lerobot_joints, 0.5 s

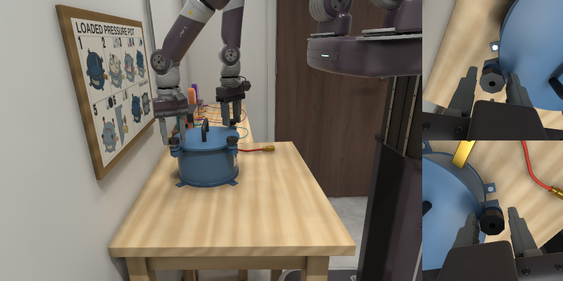R joints -10 40 35 97 1 7 56, 394 -128 976, 0 0 -100, -72 -69 -1, 43. L joints -16 71 9 56 0 42 -55, 568 45 979, 1 0 -100, -95 -33 -1, 43. Torso joints 912. Base. Camera 396 800 1243, 8 -94 -34, -100 -6 -7
{"right_j1.pos": -10.4, "right_j2.pos": 39.8, "right_j3.pos": 35.4, "right_j4.pos": 96.9, "right_j5.pos": 0.9, "right_j6.pos": 7.4, "right_j7.pos": 55.6, "right_grip.pos": 45, "left_j1.pos": -16.0, "left_j2.pos": 71.2, "left_j3.pos": 9.4, "left_j4.pos": 56.3, "left_j5.pos": -0.3, "left_j6.pos": 42.3, "left_j7.pos": -54.8, "left_grip.pos": 45, "t1.pos": 912.0, "forward.pos": 0.0, "left.pos": 0.0, "turn_left.pos": 0.0}

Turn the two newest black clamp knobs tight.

{"right_j1.pos": -10.2, "right_j2.pos": 39.2, "right_j3.pos": 36.9, "right_j4.pos": 95.4, "right_j5.pos": 2.5, "right_j6.pos": 8.5, "right_j7.pos": -6.6, "right_grip.pos": 45, "left_j1.pos": -16.1, "left_j2.pos": 71.0, "left_j3.pos": 9.9, "left_j4.pos": 55.9, "left_j5.pos": -0.6, "left_j6.pos": 42.6, "left_j7.pos": 5.6, "left_grip.pos": 45, "t1.pos": 912.1, "forward.pos": 0.0, "left.pos": 0.0, "turn_left.pos": 0.0}
